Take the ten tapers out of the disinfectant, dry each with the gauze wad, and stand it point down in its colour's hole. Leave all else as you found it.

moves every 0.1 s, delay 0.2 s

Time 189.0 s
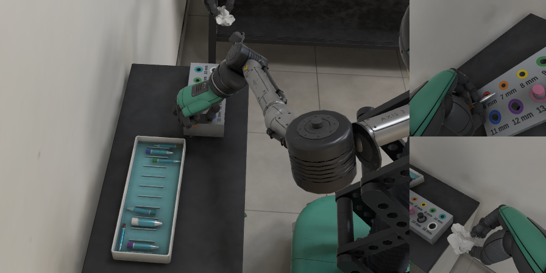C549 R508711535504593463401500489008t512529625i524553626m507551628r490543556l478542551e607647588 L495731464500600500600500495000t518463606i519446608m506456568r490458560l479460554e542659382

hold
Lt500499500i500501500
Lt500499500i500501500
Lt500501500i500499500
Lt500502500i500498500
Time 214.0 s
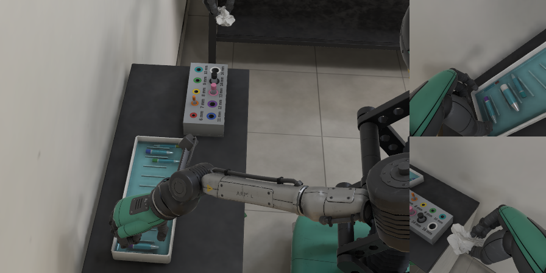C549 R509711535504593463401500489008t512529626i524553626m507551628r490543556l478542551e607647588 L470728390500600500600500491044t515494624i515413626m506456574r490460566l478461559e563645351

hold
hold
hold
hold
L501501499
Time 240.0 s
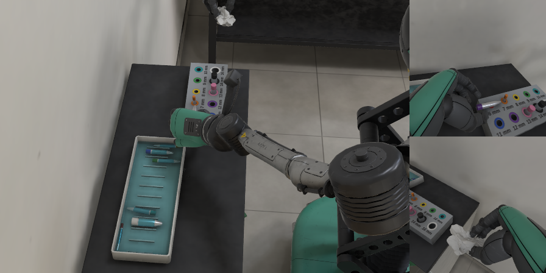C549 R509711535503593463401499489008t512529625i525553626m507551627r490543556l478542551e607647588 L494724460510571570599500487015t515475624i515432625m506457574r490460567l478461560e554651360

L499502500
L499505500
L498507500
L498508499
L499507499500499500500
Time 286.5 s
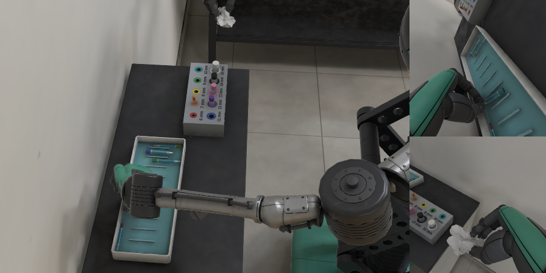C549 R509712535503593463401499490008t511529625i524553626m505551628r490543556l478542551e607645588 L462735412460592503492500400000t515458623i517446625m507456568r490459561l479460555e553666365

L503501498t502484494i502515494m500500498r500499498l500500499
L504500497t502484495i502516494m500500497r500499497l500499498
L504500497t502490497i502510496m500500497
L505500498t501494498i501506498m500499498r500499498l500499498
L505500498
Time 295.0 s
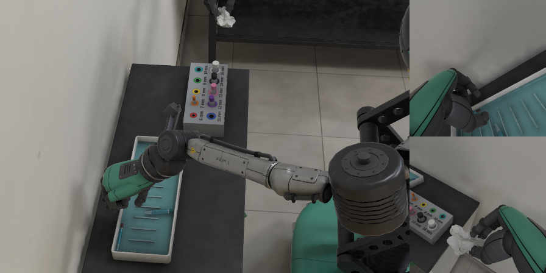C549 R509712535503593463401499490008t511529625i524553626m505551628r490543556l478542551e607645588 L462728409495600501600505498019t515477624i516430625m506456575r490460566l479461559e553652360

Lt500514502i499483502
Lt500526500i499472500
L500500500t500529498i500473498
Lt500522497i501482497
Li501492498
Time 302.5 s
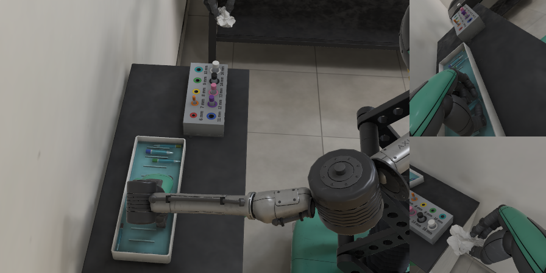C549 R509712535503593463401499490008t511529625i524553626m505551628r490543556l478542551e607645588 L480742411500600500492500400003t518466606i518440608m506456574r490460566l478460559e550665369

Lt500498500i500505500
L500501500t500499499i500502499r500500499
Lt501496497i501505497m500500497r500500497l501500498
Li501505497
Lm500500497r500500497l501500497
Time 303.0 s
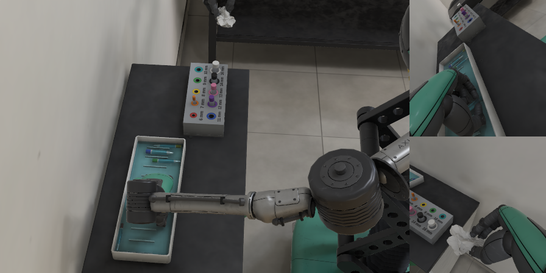C549 R509712535503593463401499490008t511529625i524553626m505551628r490543556l478542551e607645588 L480742411500600500493500400000t517465606i518444608m506456574r490460566l478460559e550665369

Lm500500497r500500497
Lm500500497r500500497l501500498
Lt500496499m500500497r500500497l500500498
L500501499m500500497r500500497l500500498
hold
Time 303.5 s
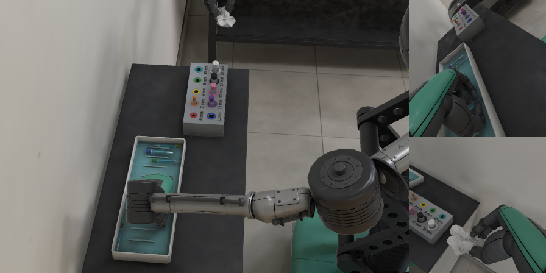C549 R509712535503593463401499490008t511529625i524553626m505551628r490543556l478542551e607645588 L480742411500600500493500400000t518464605i519444607m506456569r490460561l479460555e550665369

Lm500500497r500499497l500499498
hold
hold
L500499500m500499498r500499499l500499498
L500498500
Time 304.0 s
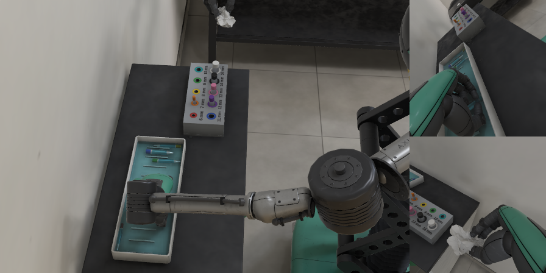C549 R509712535503593463401499490008t511529625i524553626m505551628r490543556l478542551e607645588 L479742411500600501493501400000t518464606i519444607m506456565r490460557l478459553e550665369

L500496500
L500492500i501505498r499498499
L500488500
L501485501500501500500
L502482507499505500500
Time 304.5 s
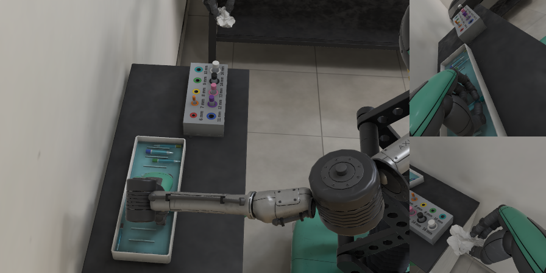C549 R509712535503593463401500490008t511529625i524553626m505551628r490543556l478542551e607645588 L479740411500600500493500400000t517465606i519445608m506455563r490458556l478458551e550665368

L504479514499511500500
L507477526498521500500
L510476536498529501500
L512478544497535501500e481489534
L513482547497538502500e480489541
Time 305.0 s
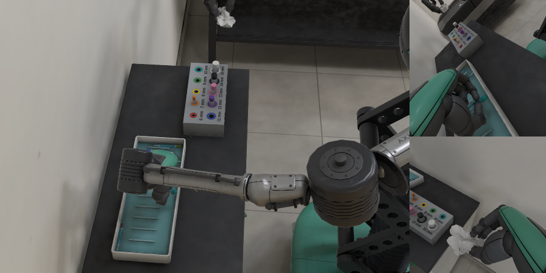C549 R509711535503593463401500490008t511529625i524553626m505551628r490543556l478542551e607645588 L482730418499600498471498404000t517465606i519445608m506455563r490457556l478458551e548661370

L513489548497540502500e482493547
L514494547497540502500e485497550
L515499547498540503500e488499551
L514499547498539504500e492497551
L514502545499538503500e497498550
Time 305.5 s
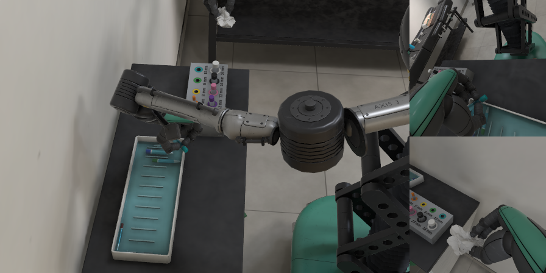C549 R509712535504593463401500490008t511529625i524553626m505551628r490543556l478542551e607646588 L488723441493600495417492445000t517465606i519445608m506455563r490457556l478458551e539657390

L513503541499535503500
L510502531500527502500
L506501520500518502500
L503501509500508501500
hold
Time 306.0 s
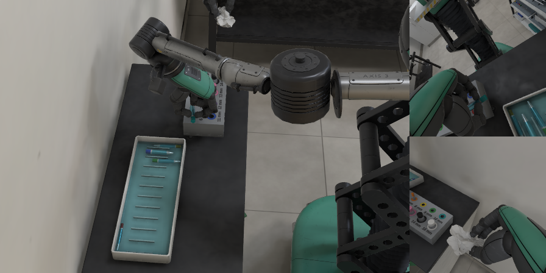C549 R509712535503593463401499490008t511529625i524553626m505551628r490543556l478542551e607646588 L494724462487599500401487500000t517465606i519445608m506455563r490457556l478458551e538657414

L500500500500500500500
hold
hold
L499504501
L499508501501500501500
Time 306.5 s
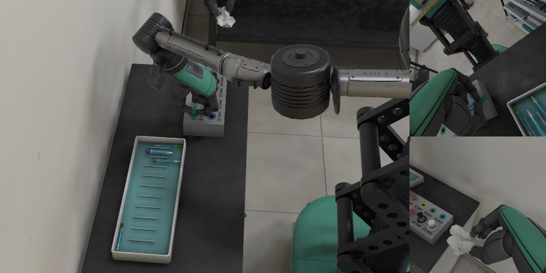C549 R509712535503593463401500490008t511529625i524553626m505551628r490543556l478542551e607646588 L494724463486599501401486505000t517465606i519445608m506455563r490457556l478458551e538657417

L499511501
L499510500
L500510501
L500508501
L500506500
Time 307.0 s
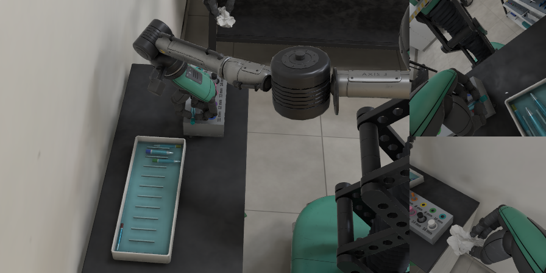C549 R509712535503593463401500490008t511529625i524553626m505551628r490543556l478542551e607646588 L493729464486599502401486505000t517465606i519445608m506455563r490457556l478458551e538659418

L500504500
hold
L500501500
hold
hold
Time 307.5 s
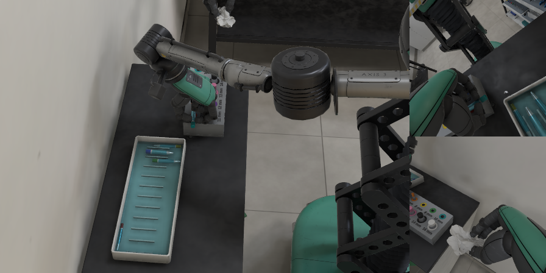C549 R509712535503593463401499490008t511529625i524553626m505551628r490543556l478542551e607646588 L493731464486599502401486505000t517465606i519445608m506455563r490457556l478458551e539661420

hold
Lt500497499i500502499
Lt500499500i500501500
Lt500501500i500499500
Lt500502500i500498500
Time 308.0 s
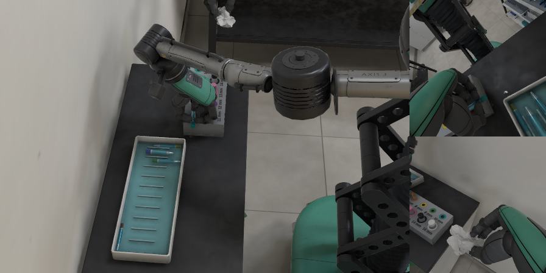C549 R509712535503593463401499490008t511529625i524553626m505551628r490543556l478542551e607646588 L493731464486599502401486505000t517465606i519445608m506455563r490457556l478458551e539661420

Lt500502500i500497500
Lt500503501i499497500
Lt500507501i499490500m500501504r500501502l500501501
Lt500504500i498489500m500501506r500502506l501502505
Lt500502499i498489501m500500506r500501505l500501504
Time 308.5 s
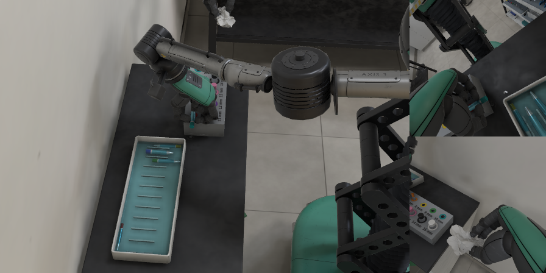C549 R509712535503593463401500490008t511529625i524553626m505551628r490543556l478542551e607646588 L493732464486599502401486505005t517468607i518442607m506455563r490457556l478458551e539661420

Li499493501m500500506r500501503l501501506
R499500497 Lm500500505r500500502
R498500489502500500500 L500499500i499497502m500500504r500500502l501501504
R495500478504500501500 L500496500r500500502l500500502
R492499465506501501500 L500490500i499500502r500500502
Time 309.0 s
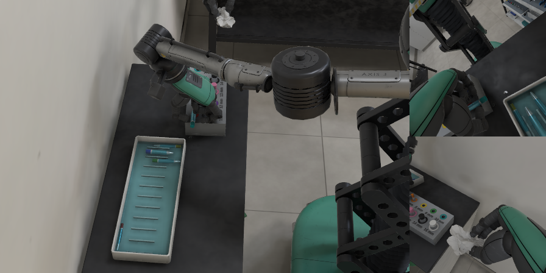C549 R508712534503593463401500490008t511529625i524553626m505551628r490543556l478542551e607646588 L493731464486599502401486505013t517472606i517431607m506456572r490459562l479461558e539661420

R490499455508502501500 L500484499i500503500m500500501r500500502
R489499448510502501500 L500478499500498499500i500504499
R488500446510502501500e453490476 L500477497499490499500
R488501445509502500500e452489471 L500482493499478498500i500502499r500501501
R488501446509502500500 L501488490499468497500
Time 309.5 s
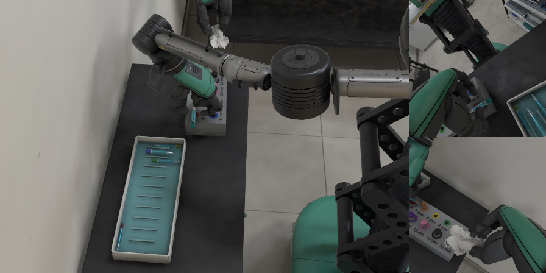C549 R504712514502597476400500492008t511529625i524553626m505551628r490543556l478542551e593643583 L493724464486599501401486503012t517472606i517433608m506456574r490459565l478461559e538658418

R488502446510502501500 L501491488499462495500i500501500e499496464
R488504447510501501500 L501492487499459495500e500497458
R489506450509501501500 L500491486500458495500e503497454
R491505458507502501500 L500491486501458496500e506498452
R494504469505501501500 L501491486501458496500e510497451
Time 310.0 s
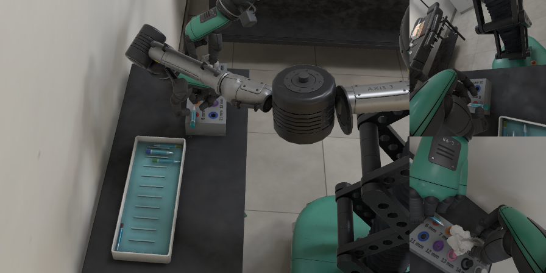C549 R498714488501600493400500494008t511529625i524553626m505551628r490543556l478542551e569640564 L494719458494600492417491445012t517472606i517434608m506456574r490460566l478461559e537655402

R497503482503501500500 L502492486502458496500e513497451
R499501493 L501491486502458496500e517496452
L501492486503459495500e519494456
L501494486503459495500
L500497487503459493500
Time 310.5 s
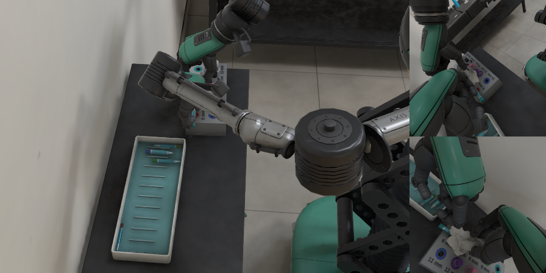C549 R495716476500600500400500496008t511529625i524553626m505551628r490543556l478542551e559640550 L495714451506600495477497403012t517472606i517434608m506456574r490460566l478461559e543653377

L500501488503461488500
L500504488505462485500e515497479
L499506488507462485500e516497480
L499506488510462486500e519498478
L501506488511462487500
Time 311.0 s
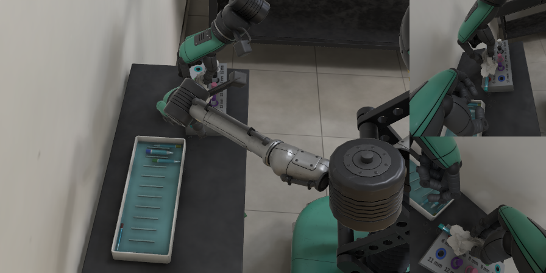C549 R495716477500600500400500496008t511529625i524553626m505551628r490543556l478542551e559640550 L496715445522597511546500411012t517472606i517434608m506456574r490460566l478461559e552651361

L503508487512462488500
L502506488513464491500
L502506488513466493500
L503505491512471495500
L504504493512475497500e518509488
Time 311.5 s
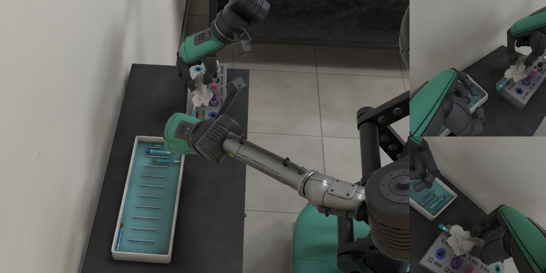C549 R495715477500600500400500496008t511529625i524553626m505551628r490543556l478542551e559640550 L496718440522586547591500458012t517472606i517434608m506456574r490460566l478461559e563650350

L503505493511477498500e520520488
L503505492510477498500
L502505492509478499500
L501501495506485501500
hold
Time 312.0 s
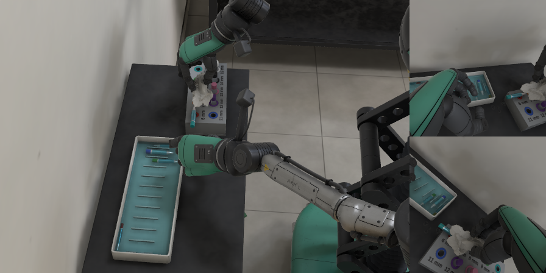C549 R496716477500600500400500496008t511529625i524553626m505551628r490543556l478542551e559640550 L497720437500573568600499501012t517472606i517434608m506456574r490460566l478461559e573655344

hold
hold
Lt501501501i500500501
Lt501505507i498493509
Lt501519517i497478517
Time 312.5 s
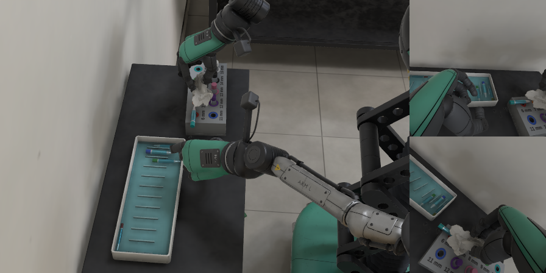C549 R495715477500600500400500496008t511529625i524553626m505551628r490543556l478542551e559640550 L497720437493571570600500510012t517472606i517434608m506456574r490460566l478461559e576659343

Lt500529516i497470514
Lt500532509i500471505
Lt498521501
Lt497511498i501493498
hold
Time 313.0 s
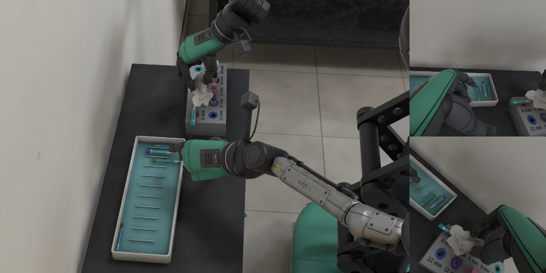C549 R495715477500600500400500496008t511529625i524553626m505551628r490543556l478542551e559640550 L497720437493571570600500510063t518505625i514398625m506456574r490460566l478461559e576659343

hold
hold
R496501485501498500500 Lt500492501i500502500
R492504472501497500500 Lt500487501i500507500
R493509470501497500500t505521494m500488494 Lt500484501i500510500
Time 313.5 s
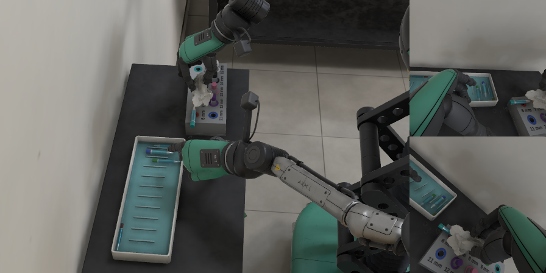C549 R495716476500600500400500496008t511529625i524553626m505551628r490543556l478542551e559640550 L497720437493571570600500510069t515511623i515399625m506456574r490460566l478461559e576659343

R496514479t505520494m500489494 Lt500486500
R499514488 Lt500486500i500509499
R500512495 Lt500486500i500511500
R500510500 Lt500487500i500512500
R501508502 Lt500490500i500512500
